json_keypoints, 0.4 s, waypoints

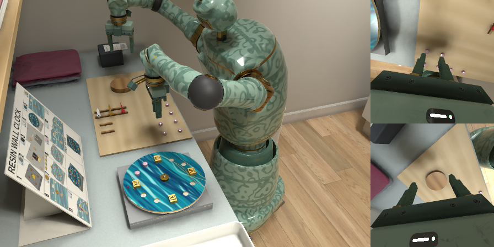R 502 -321 163, 1 0 -100, -92 40 -1, 80. L 455 115 108, -1 1 -100, 1 -100 -1, 32. Base. Camera 676 1110 820, -25 -76 -60, -95 31 1
{"right": {"points": [501.1, -320.5, 283.5, 548.2, -340.5, 164.0, 456.5, -300.6, 163.0]}, "left": {"points": [456.0, 113.9, 228.3, 455.0, 89.0, 108.0, 454.7, 141.5, 108.6]}, "base": [0.0, 0.0, 0.000]}

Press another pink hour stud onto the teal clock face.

{"right": {"points": [501.1, -320.7, 283.3, 548.2, -340.7, 163.8, 456.5, -300.7, 162.8]}, "left": {"points": [435.4, 69.4, 178.3, 434.1, 44.6, 58.0, 434.3, 97.1, 58.6]}, "base": [0.0, -0.2, 0.000]}
